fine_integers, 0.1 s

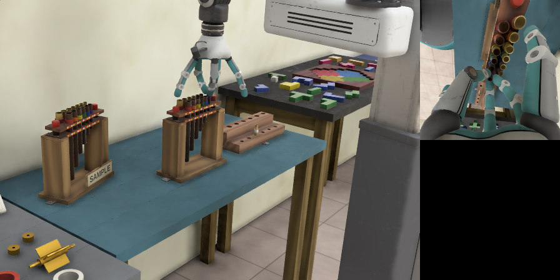R 506 51 834, 0 0 -100, 88 -48 0, 5, tips 0 -10 146, 90 -29 145, 7 9 146, -7 9 146, -90 -29 145. Base. Camera -609 1001 1223, 71 -61 -34, -64 -77 5
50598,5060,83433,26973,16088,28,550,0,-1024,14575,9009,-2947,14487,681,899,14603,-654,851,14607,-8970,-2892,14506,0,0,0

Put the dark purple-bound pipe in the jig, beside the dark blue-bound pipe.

50636,5048,83360,26974,16092,57,598,0,-1102,14559,9063,-3004,14460,679,996,14595,-654,954,14607,-9013,-2889,14504,-1,1,0
